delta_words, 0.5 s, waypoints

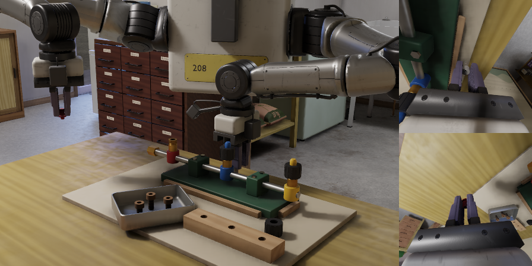R -280 261 1021, 0 100 0, 97 0 22, 10. L 78 373 1019, 0 100 0, 61 0 79, 16. Base. Camera 417, 0 29 96, 100 0 0

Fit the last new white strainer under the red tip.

R right 0 close 1 L left 85 up 73 away 7 ccw 22 close 2 B500500500
